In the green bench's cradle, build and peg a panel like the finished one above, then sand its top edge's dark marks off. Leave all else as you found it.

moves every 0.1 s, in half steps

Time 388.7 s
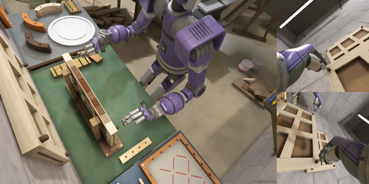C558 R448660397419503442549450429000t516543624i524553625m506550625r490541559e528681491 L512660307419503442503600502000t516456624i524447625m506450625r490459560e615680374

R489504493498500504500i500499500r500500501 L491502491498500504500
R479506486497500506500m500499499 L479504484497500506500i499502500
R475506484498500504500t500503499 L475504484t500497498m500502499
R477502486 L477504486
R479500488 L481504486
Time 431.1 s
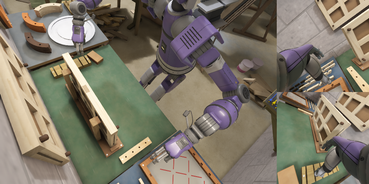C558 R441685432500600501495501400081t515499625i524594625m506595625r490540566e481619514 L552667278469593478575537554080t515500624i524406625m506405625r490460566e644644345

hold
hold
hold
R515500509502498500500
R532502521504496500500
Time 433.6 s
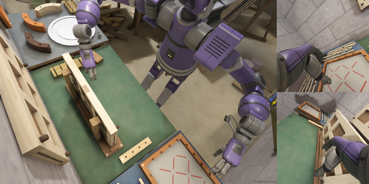C558 R463684389500600500528500404081t515499625i524594625m506595625r490540566e468616480 L611667270479593469552538577080t515500624i524406625m506405625r490460566e675644365

hold
hold
L500500498
hold
hold
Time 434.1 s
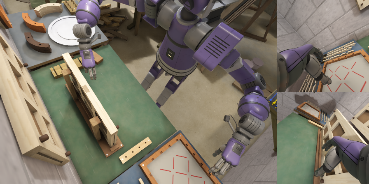C558 R462684389500600500527500404081t515499625i524594625m506595625r490540566e468616481 L611667270479593469552537577080t515500624i524406625m506405625r490460566e675644364

R498528496502512504500i500499500m500499500
R497556492501526510500i500500499
R498570504501532514500t501512501i500494501m500494500r500500499
R496572526502534518500t500501500i500498500m500498500r500500501
R495564554500532518500t500506500i500495500m500497500r500501500
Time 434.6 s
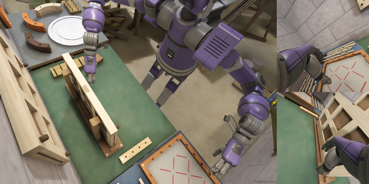C558 R461700392489599503503504400072t515504625i524591626m506591625r490540566e469619481 L611667270479593469552537577080t515500624i524406625m506405625r490460566e675644364

R497554576498532520500t501521499i499487500m500489499r500501498
R495546594496532520500t500502500i500499500m500497500r499500500
R495536600496532518500t500495499i500504500m500502500r500499501
R496526604495532516500t499487499
R496518606495530516500
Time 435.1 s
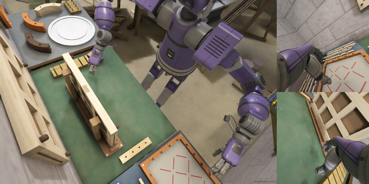C558 R459710419475597505473498404070t515505624i523590626m506590625r490540566e477616495 L611667270479593469552538577080t515500624i524406625m506405625r490460566e675644364

R496510608493530511500
R498504606491530507500
R498500608489530507500
R499502598489528505500e530468527
R495512578492524503500e520488518
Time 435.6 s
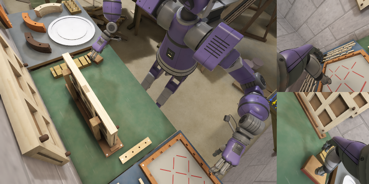C558 R459711447470595505449488415072t515503624i523591625m506590625r490540566e486605504 L611667270479593469552538577080t515500624i524406625m506405625r490460566e675644364

R491520551494518501500
R494516526498510500500
hold
hold
hold
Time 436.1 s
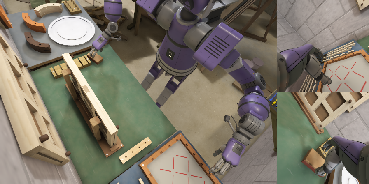C558 R458714451470595505444487418072t515503624i523591625m506590625r490540566e486605505 L611667270479593469552537577080t515500624i524406625m506405625r490460566e675644364

R492524503
R486546505500502502500
R484552502
R486542503
R494526503
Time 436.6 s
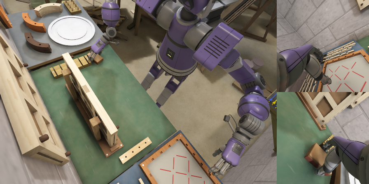C558 R454724452469595505443486419071t515503624i523591625m506588625r490540566e482613500 L611667270479593469552537577080t515500624i524406625m506405625r490460566e675644364

hold
hold
R498500498t500504500i500498500m500497500
Rt500506500i500496500m500495500
Rt500506500i500496500
Rt500506500i500495500m500495500
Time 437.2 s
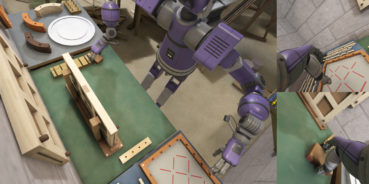C558 R454724452469595505443486419063t515508624i523587625m506585625r490540566e481614500 L611667270479593469552537577080t515500624i524406625m506405625r490460566e675644364

Rt500505500i500495500m500495500
R500500500t500500501m500500501
Rt500501500i501500500
Rt501519498i500493499m500492498r500501498
Rt503538492i499484498m499482495r500500497
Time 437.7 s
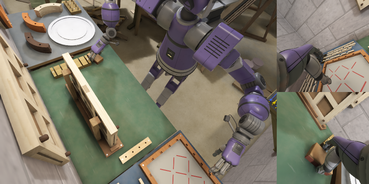C558 R454724452469595505443486419059t515510624i524584625m506584626r490540566e481613500 L611667270479593469552537577080t515500624i524406625m506405625r490460566e675644364

Rt504549485i498476496m499475493
Rr500500497
Rt505549484i498474496m500474493r500500497
hold
Rr500500497
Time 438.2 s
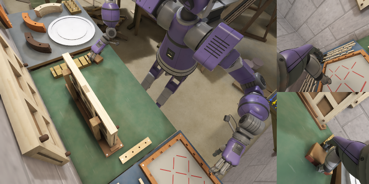C558 R454724452469595505443486419056t515512625i524582625m507583625r490540561e481613500 L611667270479593469552537577080t515500624i524406625m506405625r490460566e675644364

hold
R500498500
R500476500t505549483r500501497
R498450498502500500500
R491434485504504500500
R483426466506510501500r500501499
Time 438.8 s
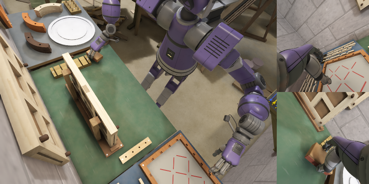C558 R453715451469595507442487420056t515512625i524582625m507583625r490541557e485607503 L611667270479593469552538577080t515500624i524406625m506405625r490460566e675644364

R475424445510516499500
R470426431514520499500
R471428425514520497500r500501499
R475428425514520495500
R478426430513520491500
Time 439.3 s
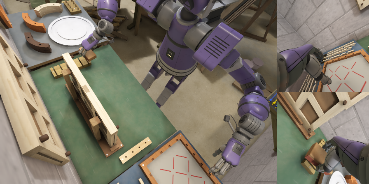C558 R446695434473594523429497430056t515512625i524582625m507583625r490543556e483606501 L611667270479593469552537577080t515500624i524406625m506405625r490460566e675644364

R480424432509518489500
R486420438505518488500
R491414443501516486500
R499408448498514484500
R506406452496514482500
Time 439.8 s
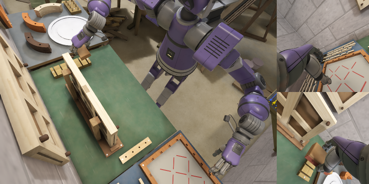C558 R444672418489595529419509442056t515512625i524582625m507583625r490543555e475612493 L611667270479593469552537577080t515500624i524406625m506405625r490460566e675644364

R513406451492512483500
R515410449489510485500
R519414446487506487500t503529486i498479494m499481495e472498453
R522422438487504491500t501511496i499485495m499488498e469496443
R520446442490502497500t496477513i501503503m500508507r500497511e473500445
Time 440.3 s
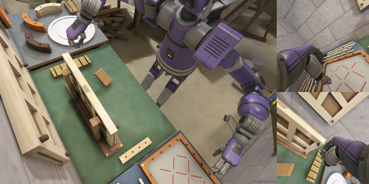C558 R449649403504598520416514447000t518556613i522561623m506552618r490543555e468612481 L611667270479593469552537577080t515500624i524406625m506405625r490460566e675644364

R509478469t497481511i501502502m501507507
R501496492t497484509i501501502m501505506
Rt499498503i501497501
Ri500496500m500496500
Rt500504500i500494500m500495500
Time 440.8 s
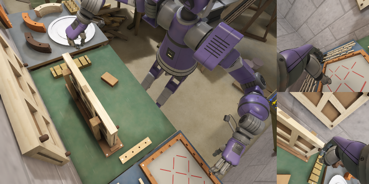C558 R450646399504598518416513447004t515539625i524560626m506557625r490540566e466612477 L611667270479593469552538577080t515500624i524406625m506405625r490460566e675643364

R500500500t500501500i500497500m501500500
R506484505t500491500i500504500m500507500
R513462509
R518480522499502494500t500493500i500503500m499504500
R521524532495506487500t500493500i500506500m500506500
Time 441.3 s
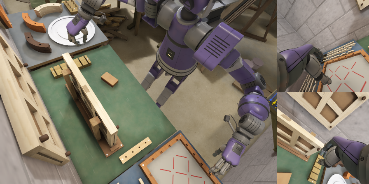C558 R452641401505598518416514447014t515533625i524562625m506562625r490540566e467611479 L611667270479593469552538577080t515500624i524406625m506405625r490460566e675643364

R519568536496508484500t500489500i500510500m500510500
R515594532496506482500t500484500i500515500m500516500
R512606521498502482500t500482500i500517500m500517500
R509608513500500484500t500482500i500518500m500518500
R510608501499492488500t500483500i500517500m500517500
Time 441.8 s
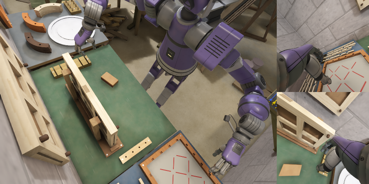C558 R457665408522597515417526450055t515512625i524582626m506582625r490540566e473612489 L611667270479593469552538577080t515500624i524406625m506405625r490460566e675643364

R513606489497482490500
R524604484493476493500
R536600483484472499500
R549592493476474502500
R560584504472478503500
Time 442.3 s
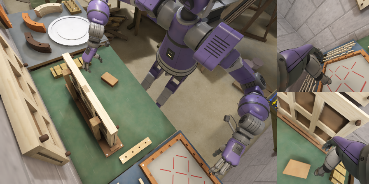C558 R465693405523597510431524431078t515501625i524593626m506593625r490540566e473618489 L611667270479593469552537577080t515500624i524406625m506405625r490460566e675643364

R567580512468482503500
R567574518466486503500
R561568518470488501500
R547554512476490500500
R528532507486494499500
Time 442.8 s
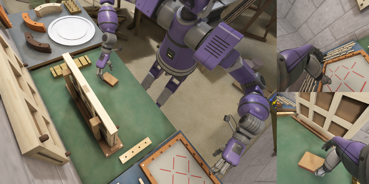C558 R481712408522597486441502419078t515501625i524593626m506594625r490540566e477620494 L611667270479593469552538577080t515500624i524406625m506405625r490460566e675643364

R512514503494498499500
hold
hold
hold
hold
R505522494
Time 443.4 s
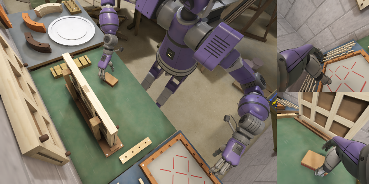C558 R482714408522596484442500419078t515501625i524593626m506594625r490540566e477621494 L611667270479593469552537577080t515500624i524406625m506405625r490460566e675643364

R509546491e494534483
R511552491
R509542493
R506526499
hold
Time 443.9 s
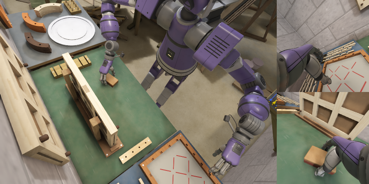C558 R485724406522596484442500419078t515501625i524593626m506594625r490540566e477630490 L611667270479593469552537577080t515500624i524406625m506405625r490460566e675644364

hold
Rt500501500i500498500m500497500
Rt500504500i500496500m500495500
Rm500495500
Rt500504500i500496500m500495500
Rt500504500i500496500m500495500
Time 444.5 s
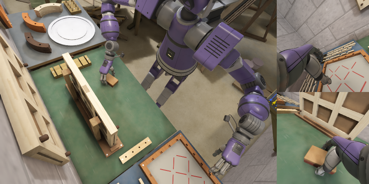C558 R485724406522596484442500419070t515504625i524589626m506588625r490540566e477630490 L611667270479593469552537577080t515500624i524406625m506405625r490460566e675644364

Ri500496500m500495500
Rt500504500i500496500m500495500
Rt500503500i500496500m500495500
Rt500504500i500496500m500495500
Rt500499500i500496500m501500500
Ri500495500m500501500
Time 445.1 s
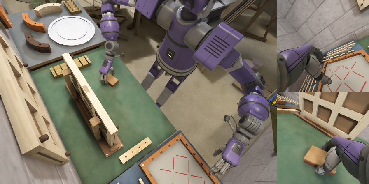C558 R485724406522596484442500419060t515507625i524582626m506582626r490540566e477630490 L611667270479593469552537577080t515500624i524406625m506405625r490460566e675644364

Rt500509500i500497500m500495499r500500499
Rt502529496i499489499m499486497r500500498
Rt504546489i498481497m499478494r500500497
Rt504549486i498477495m499477493r500500497
Rt504549484i498474494m499474492r500500497
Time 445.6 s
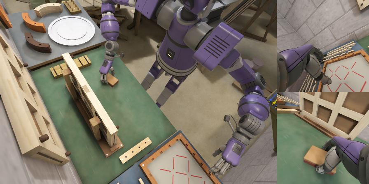C558 R485724406522596484442500419056t515510625i524581626m506581625r490540563e477630490 L611667270479593469552537577080t515500624i524406625m506405625r490460566e675644364

Rr500500497
Rm500474492r500500497
Rr500500497
R500498500
R500482500r500501497
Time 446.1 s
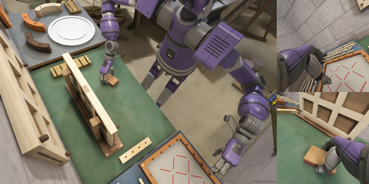C558 R485724406522596484442500419055t515510625i524581626m507581625r490540559e477630490 L611667270479593469552537577080t515500624i524406625m506405625r490460566e675644364

R500464500
R500458500
R500464500r500501499
R500478500
hold
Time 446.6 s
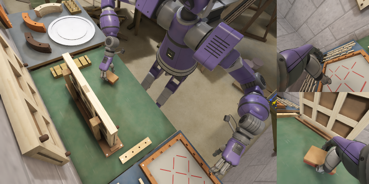C558 R485716406522596484442500419055t515510624i524580626m507581625r490542556e477624492 L611667270479593469552537577080t515500624i524406625m506405625r490460566e675644364

Rr500502499
hold
R500494500
R500472500
R496448496
R484436474502500498500
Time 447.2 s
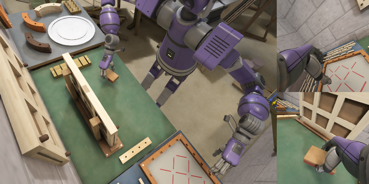C558 R484710406522596484442500419055t515510624i524580626m507580625r490543555e477620494 L611667270479593469552537577080t515500624i524406625m506405625r490460566e675644364

R472432453502502496500
R464430438505502494500
R460426430507502493500
R466418433505502492500
R474412439505502494500
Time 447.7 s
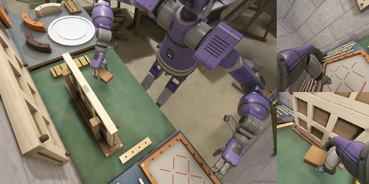C558 R475690390527596488440506420055t515510624i524580625m507580625r490543555e473620488 L611667270479593469552537577080t515500624i524406625m506405625r490460566e675644364

R483406448505502494500e477494466
R490398455503502494500e479488466
R495396463502504498500e481484468
R495396467502506500500
R491396467500510500500
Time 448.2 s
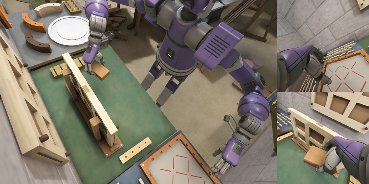C558 R473663379529595490438510422055t515510624i524580625m507580625r490543555e467617479 L611667270479593469552537577080t515500624i524406625m506405625r490460566e675643364

R482400460498514502500
R463416448495518506500
R447438441495522510500
R443466442495522510500
R447486449493520509500e489500451
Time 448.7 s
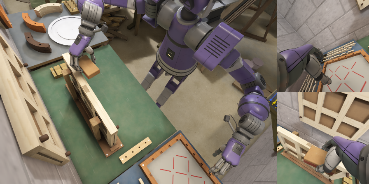C558 R462643365521596482425504434055t515510624i524580625m507580625r490543555e462616463 L611667270479593469552537577080t515500624i524406625m506405625r490460566e675643364

R458506460495516508500e493502465
R470518473495512506500
R483514484498508504500
R494506495
hold
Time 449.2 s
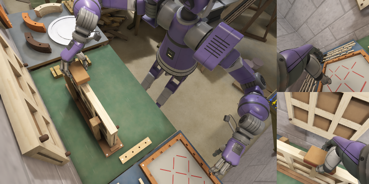C558 R455645358516596478419500441055t515510624i524580625m507580625r490543555e461617457 L611667270479593469552537577080t515500624i524406625m506405625r490460566e675643364

hold
hold
R500516502500500502500
R502528502500500504500
R504528496
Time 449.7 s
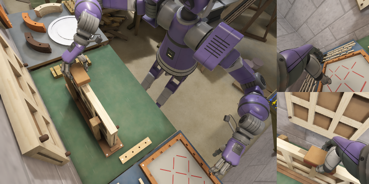C558 R455649358514596478419498441055t515510624i524580625m507580625r490543555e461618458 L611667270479593469552537577080t515500624i524406625m506405625r490460566e675643364

R509518489
R523512466
R541510444
R553510425502500500500
R558510421e501508408
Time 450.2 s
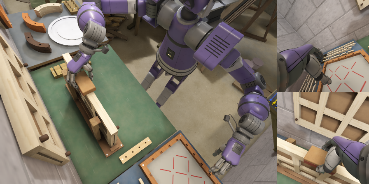C558 R463650346514597478419498441055t514510624i524580625m507580625r490543555e460621446 L611667270479593469552537577080t515500624i524406625m506405625r490460566e675643364

R560510419e507504406
R560510419t507549484e513506407
R553510429e516506417
R541510446
R507508495
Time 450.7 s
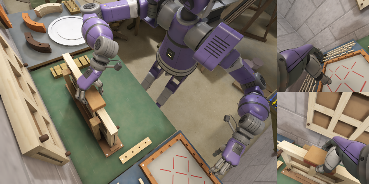C558 R476650329514597478419498441055t516510624i524580625m507580625r490543555e463621425 L611667270479593469552537577080t515500624i524406625m506405625r490460566e675644364

R472508540
R447508571
R440508583t501549484m499476492
R440508585e493492600
R440508585t499549484e499490598
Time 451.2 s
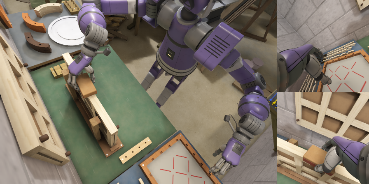C558 R462650348513596477419497441055t520510624i524580625m507579625r490543555e460621444 L611667270478593469552538577080t515500624i524406625m506405625r490460566e675643364

R447508575e502490585
R458508558e504492565
R493508511t498549484
R526508462
R549508430
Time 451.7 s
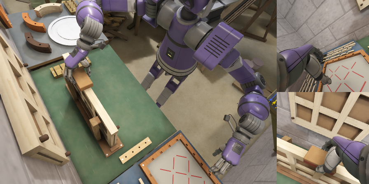C558 R459650351514596477419498442055t514510624i524580625m507580625r490543555e460620452 L611667271479593469552538577080t515500624i524406625m506405625r490460566e675644364

R560510417
R562510415e507508402
R562510417e513504405
R555510425t507549485i497476495e516504413
R546510440
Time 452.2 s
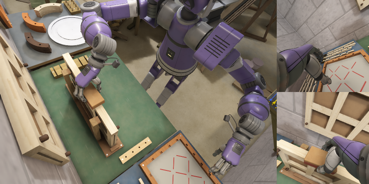C558 R474650331514597478419498441055t512510624i524580625m507580625r490543555e462621428 L611667270479593469552537577080t515500624i524406625m506405625r490460566e675643364

R527510464t508549485
hold
R502510496
Rt509550485
R502508498
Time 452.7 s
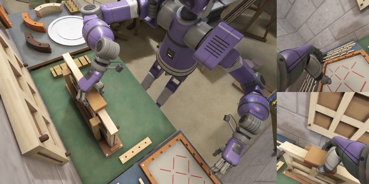C558 R477650328514597478419498441055t513510624i524580625m507580625r490543555e464621422 L611667270479593469552538577080t515500624i524406625m506405625r490460566e675643364

R500500502
R495488508
R495468510500500500500
R498452518500496498500
R501456548503488494500
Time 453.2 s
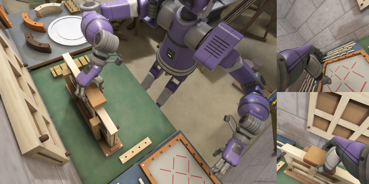C558 R476643331515596479421499439055t517510624i524580625m507580625r490543555e463619424 L611667270479593469552538577080t515500624i524406625m506405625r490460566e675643364

R502472581505480492500
R499486600507478491500e483488597
R496500606509480491500e490490604
R492516606513486491500
R488532601513492491500t503550484
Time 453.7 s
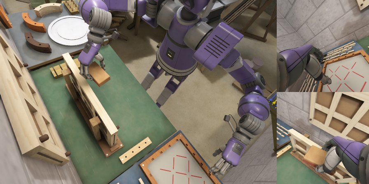C558 R476642358525596489431510428055t517510624i524580625m507580625r490543555e460616449 L611667270479593469552538577080t515500624i524406625m506405625r490460566e675643364

R483548595513496493500
R477558590514502497500
R476566582514506499500
R477572578512508501500
R477574576508508503500
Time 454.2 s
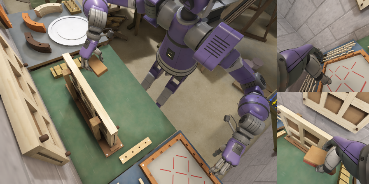C558 R470660382526596499429518432055t516510624i524580625m507580625r490543555e465618473 L611667270479593469552538577080t515500624i524406625m506405625r490460566e675643364

R477574576506506503500
R477572578506506503500
R478574580
R480572581500502502500
R482568583498502504500
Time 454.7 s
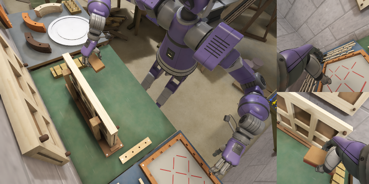C558 R464680404524597500426518435055t516510624i524580625m507580625r490543555e475613492 L611667270479593469552538577080t515500624i524406625m506405625r490460566e675643364

R484566587495500506500
R486564587494496503500
R486564589492494503500
R485562591490494503500t503549484e533470529
R487562591488494503500
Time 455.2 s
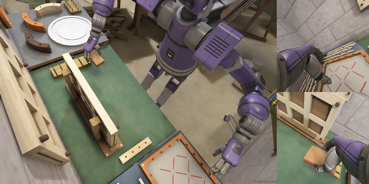C558 R460697427521598494428511431055t516510624i524580625m507580625r490543555e485602503 L611667270479593469552537577080t515500624i524406625m506405625r490460566e675644364

R487562591487492505500
R489564591487490505500
R492560586488490503500
R493554574490492501500
R495546558492494501500
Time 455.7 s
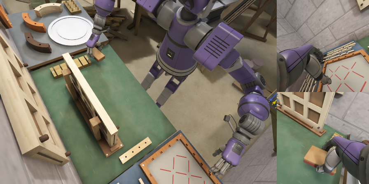C558 R457713450519597485434501425055t516510624i524580625m507580625r490543555e487603505 L611667270479593469552538577080t515500624i524406625m506405625r490460566e675644364

R496544542494494501500
R497538530496494502500
R499524516
hold
R500500500
hold
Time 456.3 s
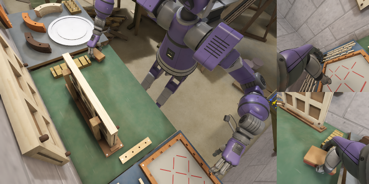C558 R457719455519597483437499423055t516510624i524580625m507580625r490543555e485608503 L611667270479593469552537577080t515500624i524406625m506405625r490460566e675644364

R500502500498500500500
R498514500498496500500
R498524500498492500500
R500524500
R500518500500496500500
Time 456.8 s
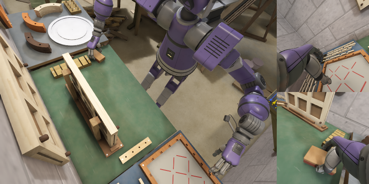C558 R456723455520596482439497421055t516510624i524580625m507580625r490543555e483611501 L611667270479593469552537577080t515500624i524406625m506405625r490460566e675644364

R500510500500498500500
R500504500
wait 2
Rt501526496i499487498m499487497
Rt499500500i500499500m500499500
Rt500499500i500501500m500501500
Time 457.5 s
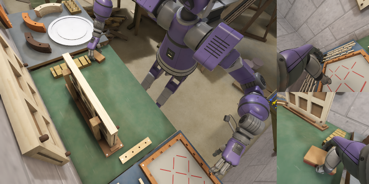C558 R456725455520596482440498420057t516509624i524581625m506581625r490543555e482612500 L611667270479593469552537577080t515500624i524406625m506405625r490460566e675644364

Rt500499500i500502500m500501500
Rt500499500i500502500m500502500
Rt500499500i500503500m500502500
Rt500493500i500508500m500509500r500498504
Rt500491500i500512500m500513500r500497506
